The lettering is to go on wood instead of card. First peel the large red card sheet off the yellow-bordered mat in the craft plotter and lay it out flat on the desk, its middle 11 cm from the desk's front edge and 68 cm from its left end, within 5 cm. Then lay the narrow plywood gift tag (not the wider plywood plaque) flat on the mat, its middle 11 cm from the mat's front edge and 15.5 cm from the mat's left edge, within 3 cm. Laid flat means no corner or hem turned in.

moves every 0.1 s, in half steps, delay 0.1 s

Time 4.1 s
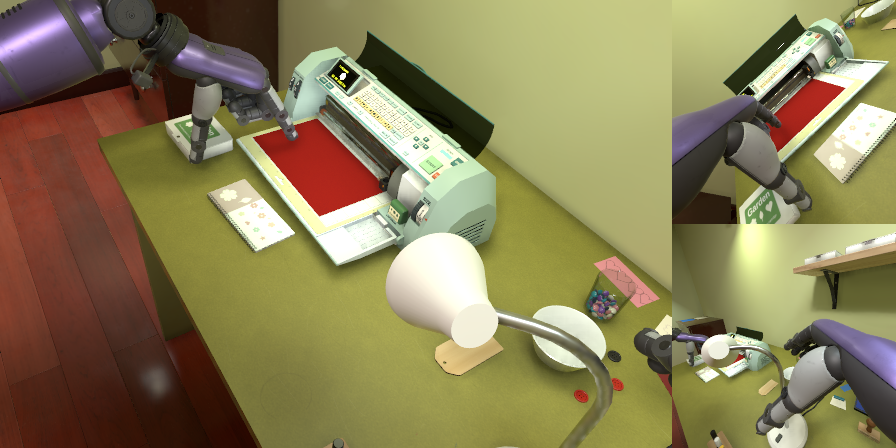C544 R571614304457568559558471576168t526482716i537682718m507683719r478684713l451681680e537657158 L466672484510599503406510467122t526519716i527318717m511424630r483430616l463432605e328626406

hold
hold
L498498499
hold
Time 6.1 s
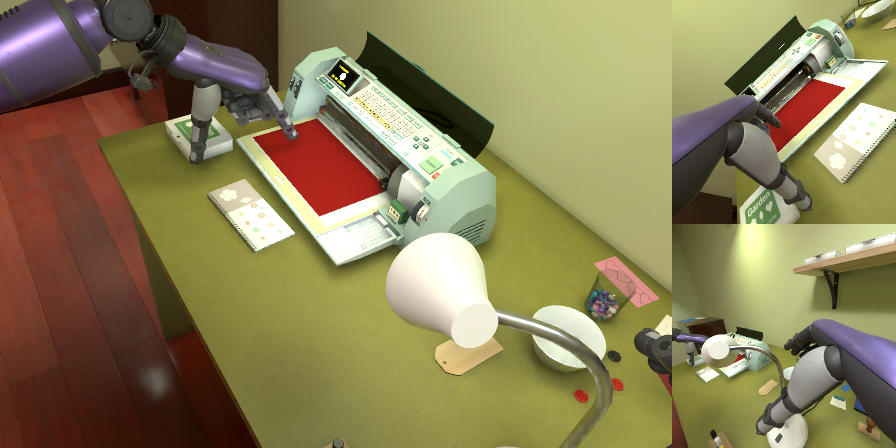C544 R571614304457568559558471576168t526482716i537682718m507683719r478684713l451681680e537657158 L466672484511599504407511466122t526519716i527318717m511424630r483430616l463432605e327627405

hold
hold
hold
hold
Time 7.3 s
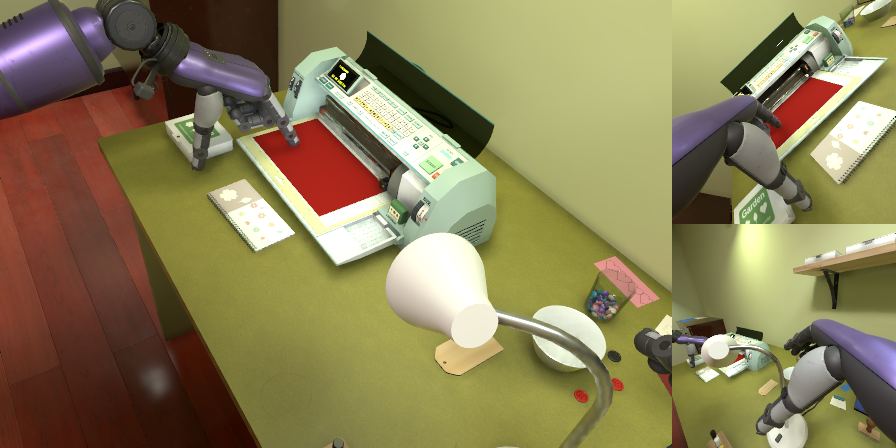C544 R571614304457568559558471576168t526482716i537682718m507683719r478684713l451681680e537657158 L467675483511599504407511466122t526519716i527318717m511424630r483430616l463432605e327628404

L496502498
L496504498
L496504498
hold
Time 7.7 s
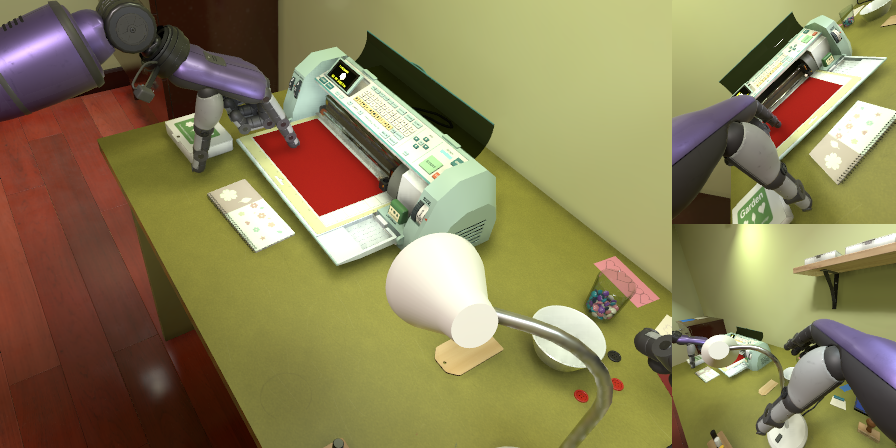C544 R571614304457568559558471576168t526482716i537682718m507683719r478684713l451681680e537657158 L467676482511599504407512466122t526519716i527317717m511424630r483430616l463432605e327629404

L496504498
L493506496
L489506494i500501500
L486506492
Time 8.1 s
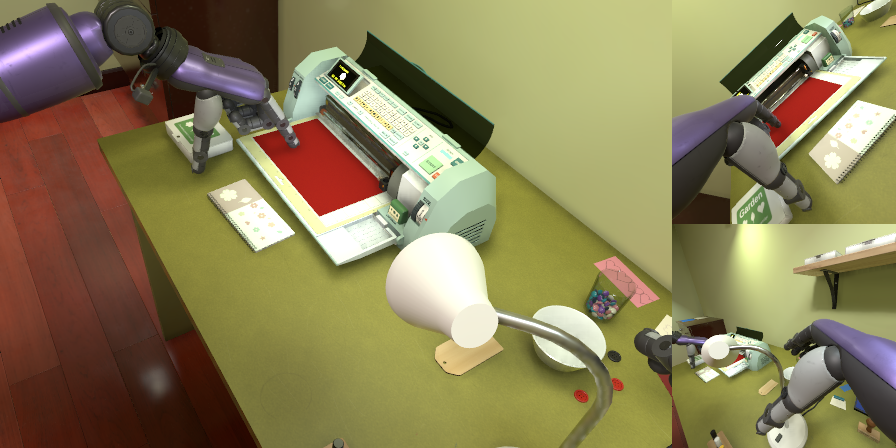C544 R571614304457568559558471576168t526482716i537682718m507683719r478684713l451681680e537657158 L466676482512599505407512466123t526519716i526316717m511424630r483430616l463432605e326629404

L481506490i501504501
L477506488i501505502
L471508482i501507502
L467508480
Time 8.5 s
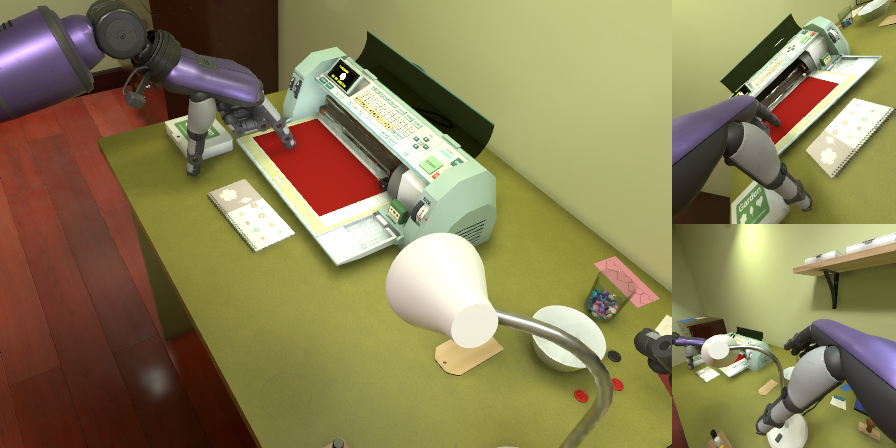C544 R571614304457568559558471576168t526482716i537682718m507683719r478684713l451681680e537657158 L463677481512599505407513466124t526519716i526314716m511424630r483430616l463432605e322629402

L462508477i501508503
L460510477495500504500i500510503
L460510477i501514504
L461510479i501515504
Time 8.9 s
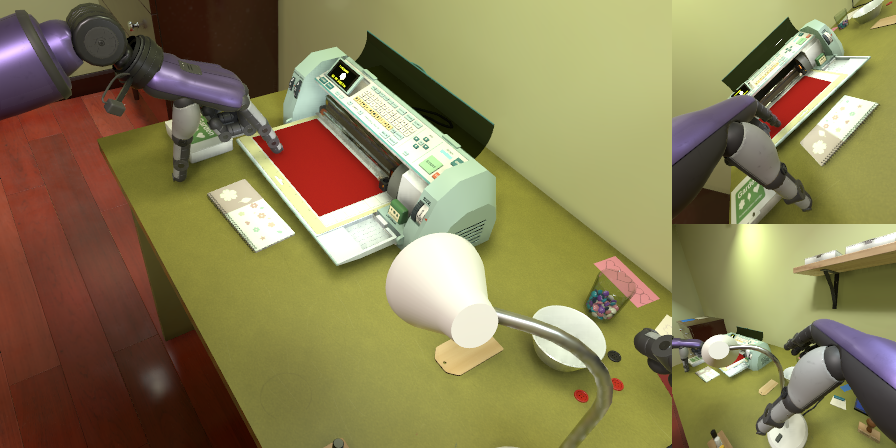C544 R571614304457568559558471576168t526482716i537682718m507683719r478684713l451681680e537657158 L457677476513599506407515466123t526519716i526315716m511424630r483430616l463432605e313628399

L466512479i501516505
L469514481i501517505
L478516486i501514504
Li501510502
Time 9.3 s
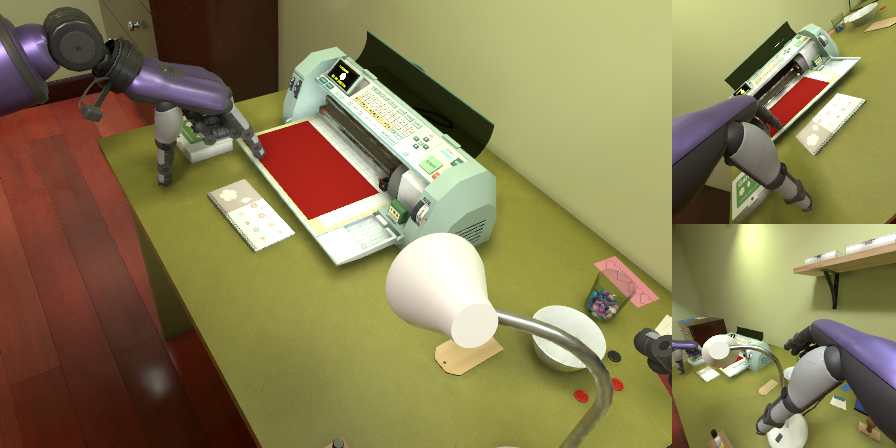C544 R571614304457568559558471576168t526482716i537682718m507683719r478684713l451681680e537657158 L451676473515599506407516466118t526519716i527326720m511424630r483430616l463432605e305628396

Li501506501
Li501505501
hold
hold
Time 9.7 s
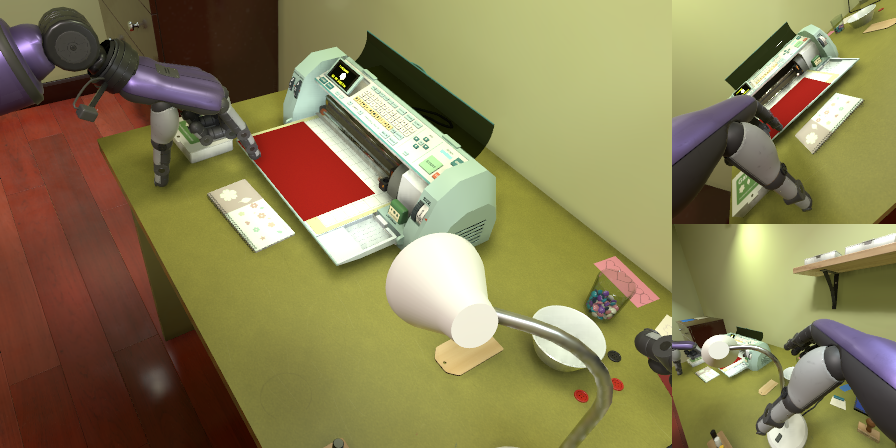C544 R571614304457568559558471576168t526482716i537682718m507683719r478684713l451681680e537657158 L450676472515599506407516466117t526519716i527328720m511424630r483430616l463432605e304628395

hold
hold
hold
Li501505501
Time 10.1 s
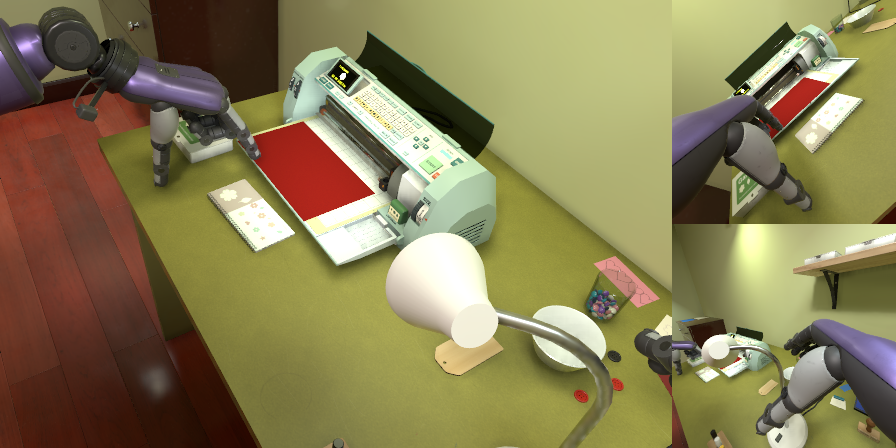C544 R571614304457568559558471576168t526482716i537682718m507683719r478684713l451681680e537657158 L450676472515599506407516466117t526519716i527328720m511424630r483430616l463432605e304628395

hold
Li501506501
Li501508502
Li501509503
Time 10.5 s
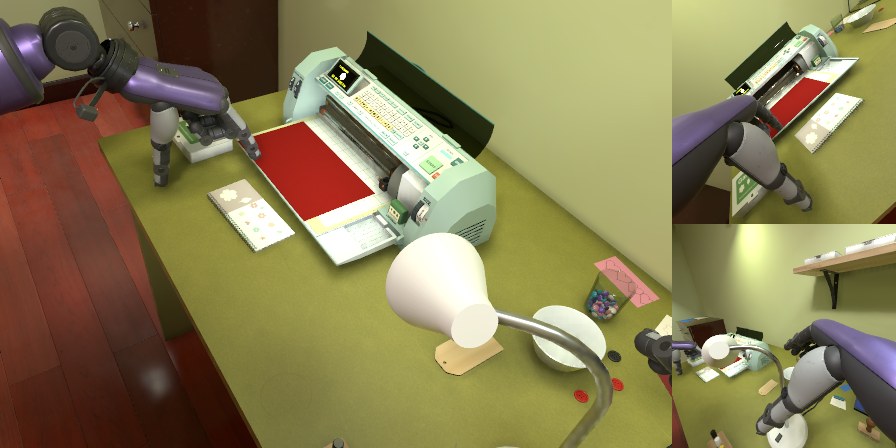C544 R571614304457568559558471576168t526482716i537682718m507683719r478684713l451681680e537657158 L450676472515599506407516466117t526519716i527327720m511424630r483430616l463432605e305628395

Li501510503
Li501506501
Li501504501
Li501503500
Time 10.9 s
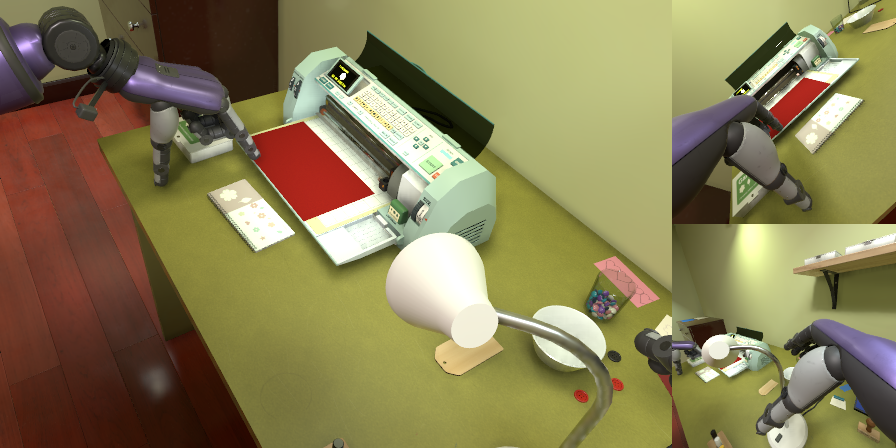C544 R571614304457568559558471576168t526482716i537682718m507683719r478684713l451681680e537657158 L450676472515599506407516466116t526519716i526328721m511424630r483430616l463432605e305628395

Li501503501
hold
Li501506502
Li501504501
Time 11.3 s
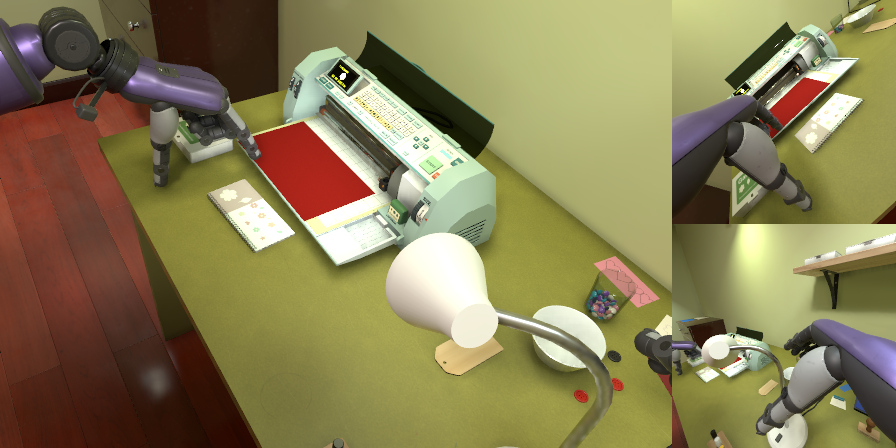C544 R571614304457568559558471576168t526482716i537682718m507683719r478684713l451681680e537657158 L450676472515599506407516466117t526519716i526327720m511424630r483430616l463432605e304628395

hold
Li502503500
Li502503501
Li502505502
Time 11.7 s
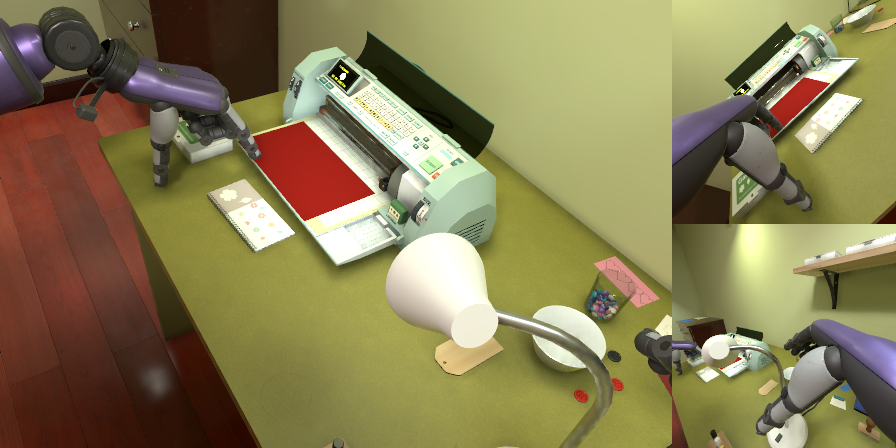C544 R571614304457568559558471576168t526482716i537682718m507683719r478684713l451681680e537657158 L450676472515599506407516466117t526519716i526327720m511424630r483430616l463432605e304628395

Li501504501
L497506494i501505501
L497490496
L504484500
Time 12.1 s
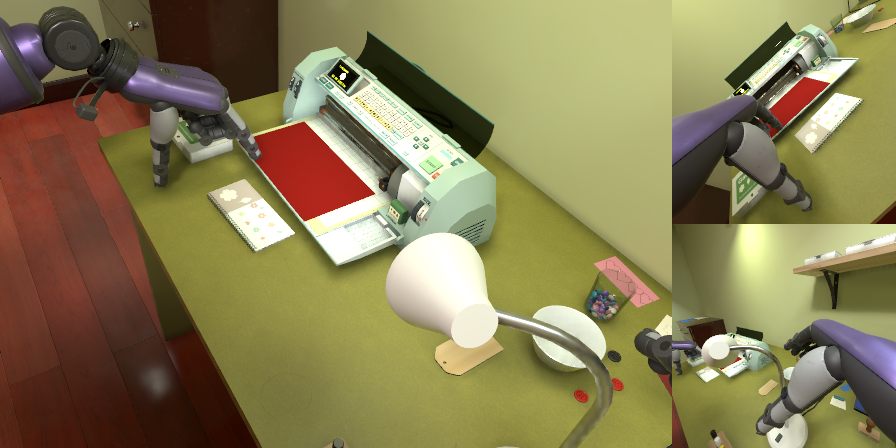C544 R571614304457568559558471576168t526482716i537682718m507683719r478684713l451681680e537657158 L449676472514599505407515466118t526519716i527326719m511424630r483430616l463432605e305627395

L514488508i500504501
L526496516i499493499
L532500521i499489497
L529500518i499489497
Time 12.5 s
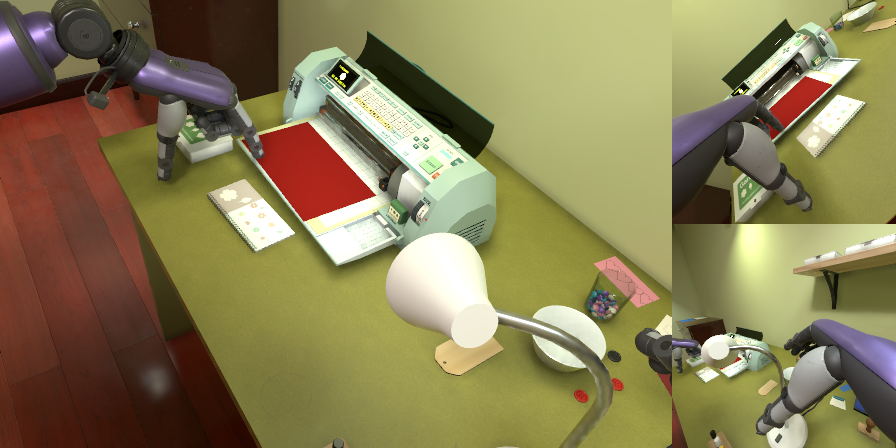C544 R571614304457568560559471576168t526482716i537682718m507683719r478684713l451681680e537657158 L453674474510599503407511466116t526519716i527329720m511424630r483430616l463432605e310625400

L522498514i499492497
L511496508
L504498502i500499500
Li500501501
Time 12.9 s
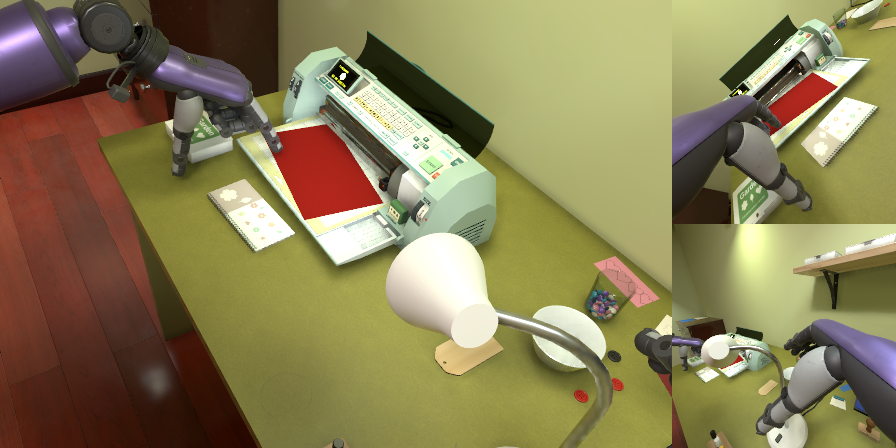C544 R571614304457568560559471576168t526482716i537682718m507683719r478684713l451681680e537657158 L458675477509600502406510466122t526519716i526316717m511424630r483430616l463432605e317625403

hold
hold
hold
hold
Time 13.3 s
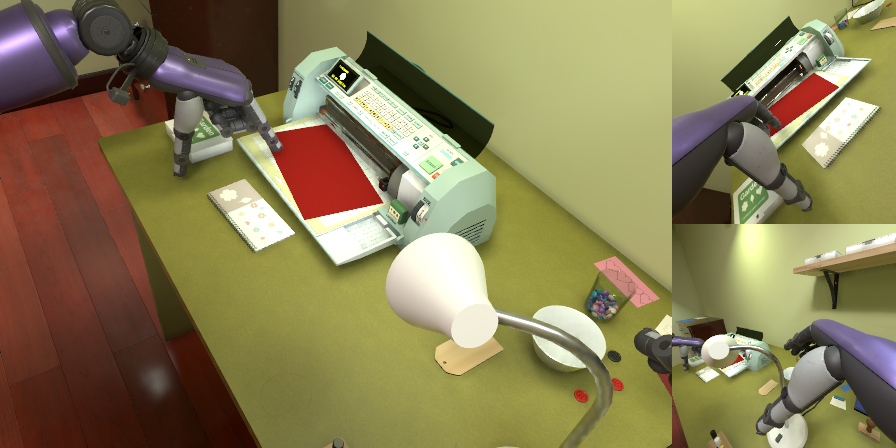C544 R571614304457568559558471576168t526482716i537682718m507683719r478684713l451681680e537657158 L459675477511599504407511466121t526519716i526319718m511424630r483430616l463432605e316626402

hold
L495500497
hold
hold
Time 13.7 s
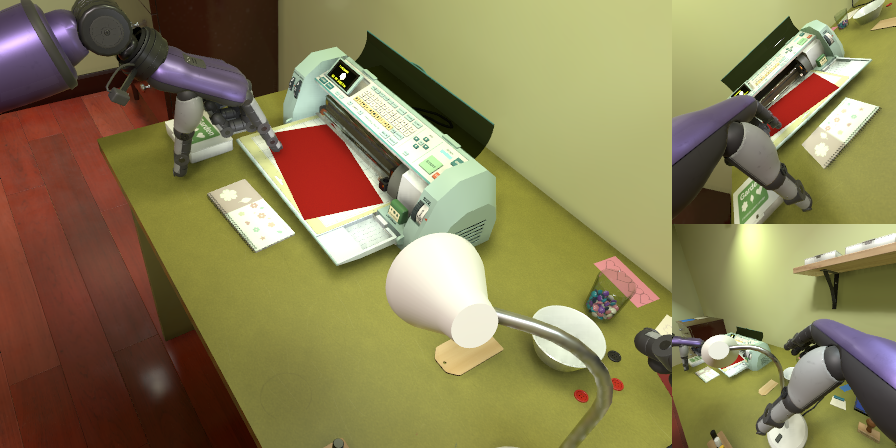C544 R571614304457568559558471576168t526482716i537682718m507683719r478684713l451681680e537657158 L458675477511599504407511466121t526519716i526320718m511424630r483430616l463432605e316626402

hold
L497500501
L497506501
L498510499
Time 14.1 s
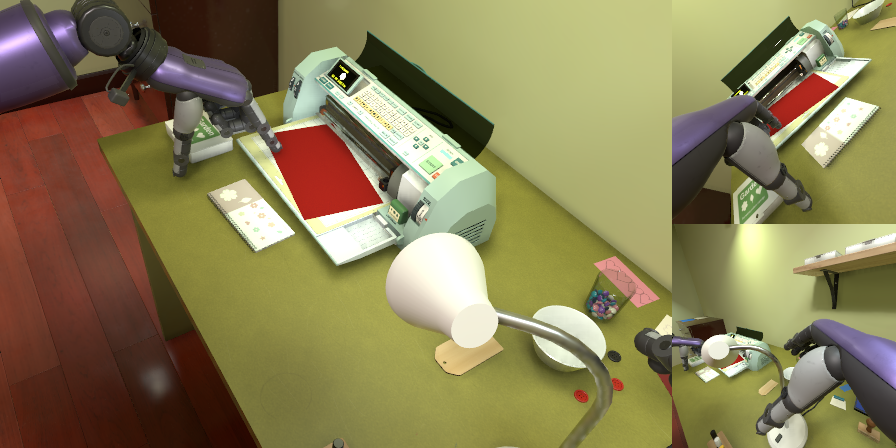C544 R571614304457568559558471576168t526482716i537682718m507683719r478684713l451681680e537657158 L458675477511599504407511466121t526519716i526320718m511424630r483430616l463432605e316626402

L498506499
L496506498
hold
L496506498i501498499
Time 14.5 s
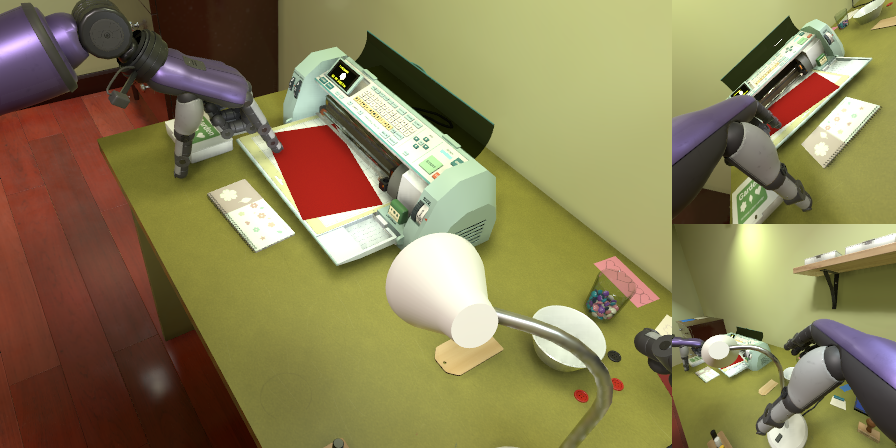C544 R571614304457568559558471576168t526482716i537682718m507683719r478684713l451681680e537657158 L459676477511599504407512466121t526519716i526319718m511424630r483430616l463432605e316627402

L493508496
L489508494i501497499
L482510491500500504500
L475510487
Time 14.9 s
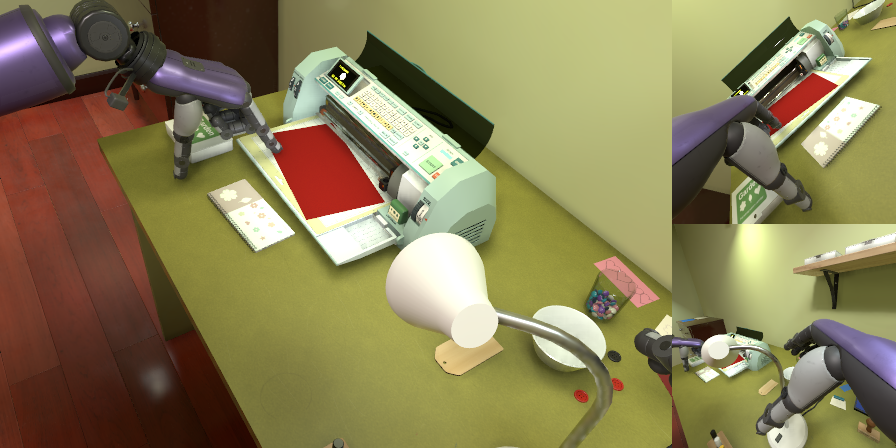C544 R571614304457568559558471576168t526482716i537682718m507683719r478684713l451681680e537657158 L458676477512599504407513466121t526519716i527319718m511424630r483430616l463432605e315627401

L472508485
L473508483
L478510486
L484510492
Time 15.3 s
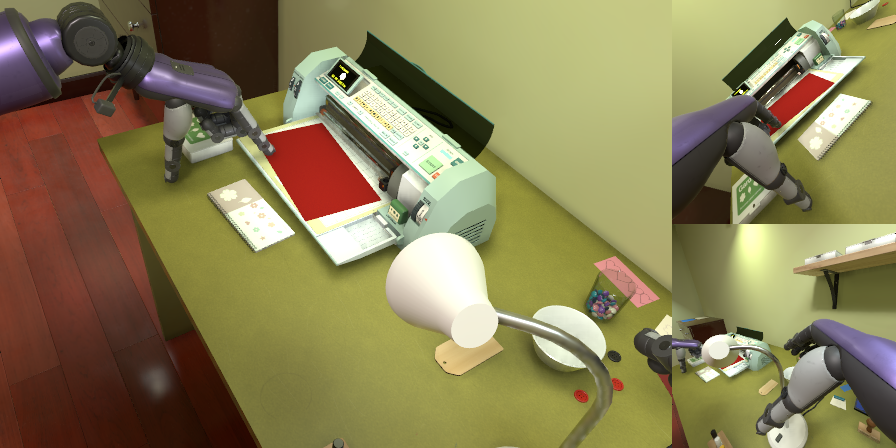C544 R571614304457568559558471576168t526482716i537682718m507683719r478684713l451681680e537657158 L454676474512599506407514466122t526519716i527317717m511424630r483430616l463432605e309626399

hold
Li500501500
hold
hold
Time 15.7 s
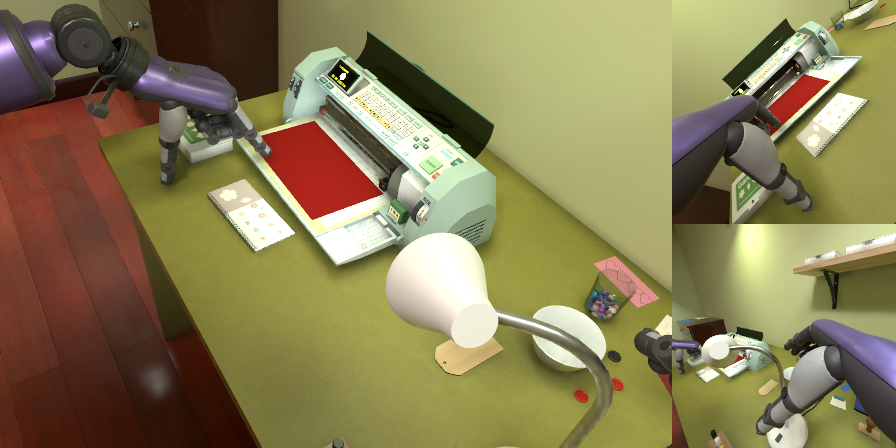C544 R571614304457568559558471576168t526482716i537682718m507683719r478684713l451681680e537657158 L453677474513599505407514466123t526519716i527316717m511424630r483430616l463432605e308626398

Li500501500
L496496498499500502500
L496486498497500505500
L496480498
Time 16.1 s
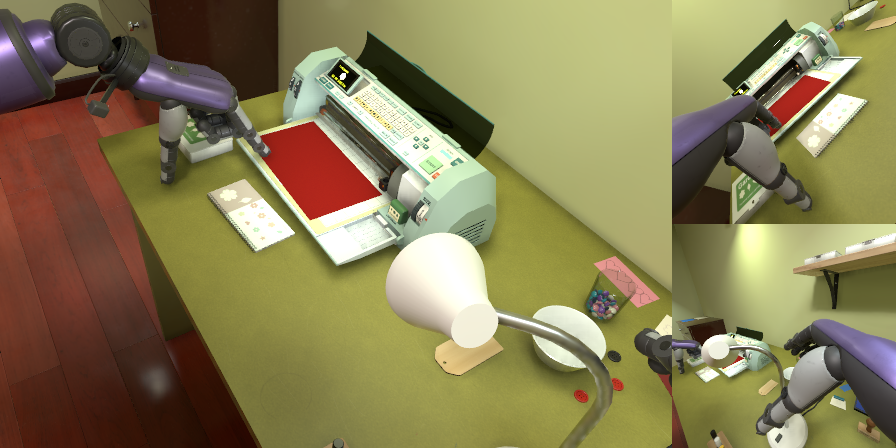C544 R571614304457568559558471576168t526482716i537682718m507683719r478684713l451681680e537657158 L453676474513599506407514466120t526519716i526322719m511424630r483430616l463432605e308626398

L510484507i500494498
L522494514
L535498523i500493498
L539498525
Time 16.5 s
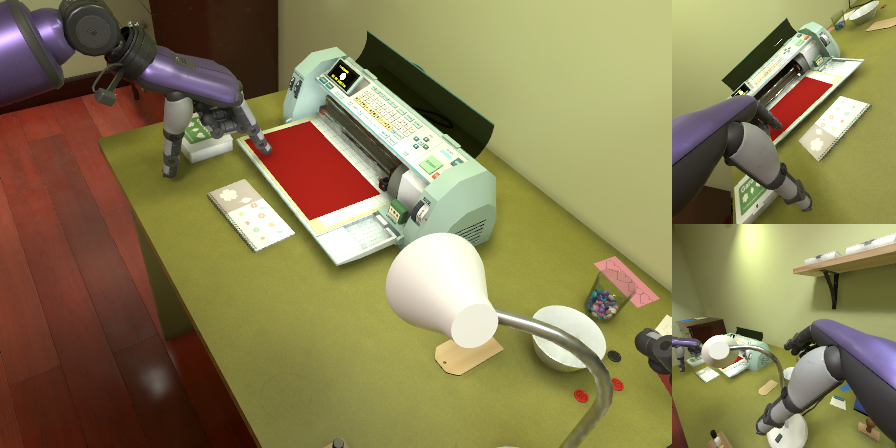C544 R571613304457568560559471576168t526482716i537682718m507683719r478684713l451681680e537657158 L455674475510599504406510466119t526519716i526323719m511424630r483430616l463432605e313624401

L533496520
L522494514
L508496506
L502498501
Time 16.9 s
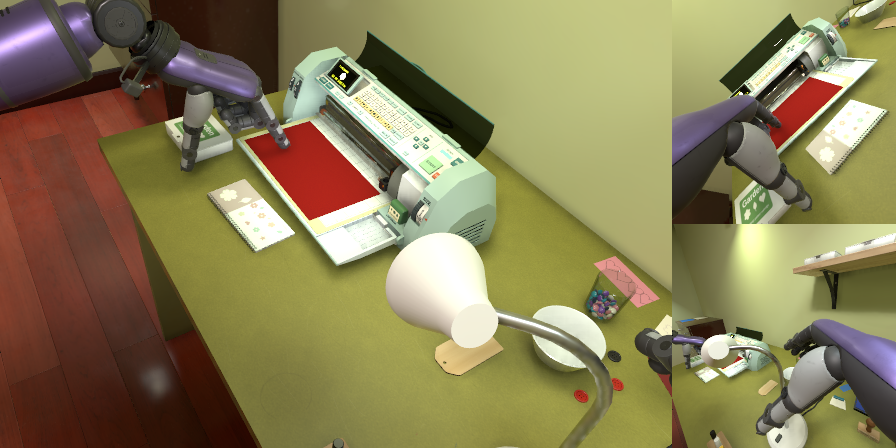C544 R571614304457568560559471576168t526482716i537682718m507683719r478684713l451681680e537657158 L462674480508600502406509466121t526519716i526318718m511424630r483430616l463432605e323625405

hold
L496500498
L496502498
L496510498501498498500
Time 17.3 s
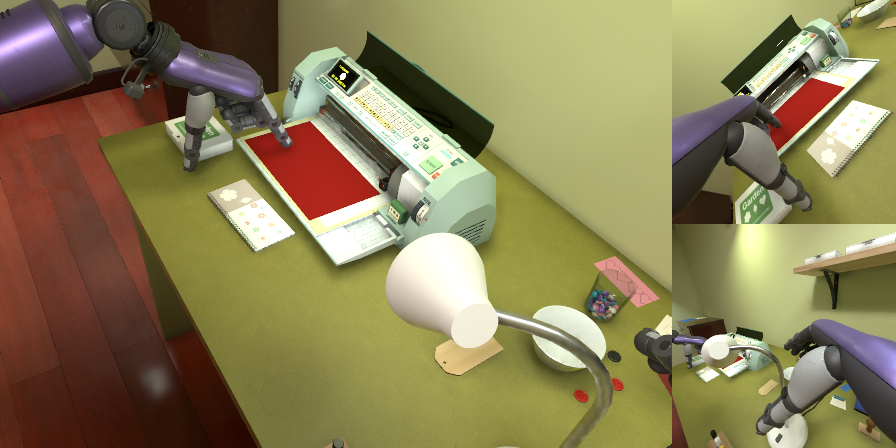C544 R571614304457568559558471576168t526482716i537682718m507683719r478684713l451681680e537657158 L463674480510599504407511466122t526519716i526318718m511424630r483430616l463432605e322626404

L496514498
L496510498501500498500
hold
L496502498
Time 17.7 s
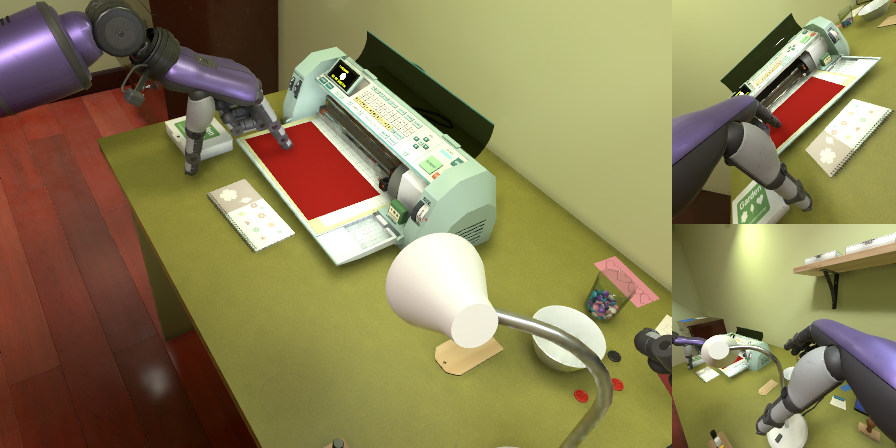C544 R571614304457568559558471576168t526482716i537682718m507683719r478684713l451681680e537657158 L463676480511599505407512466122t526519716i526318717m511424630r483430616l463432605e321627403

L496504500
L494506499
L493506496
L488506493
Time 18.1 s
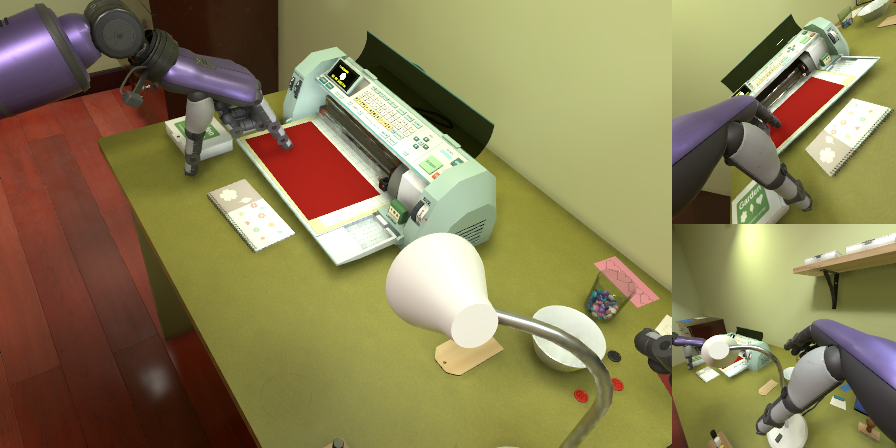C544 R571614304457568559558471576168t526482716i537682718m507683719r478684713l451681680e537657158 L463676480512599505407513466122t526519716i526317717m511424630r483430616l463432605e321627403

L482506491
L477506488i501503501
L476508485
L474508484
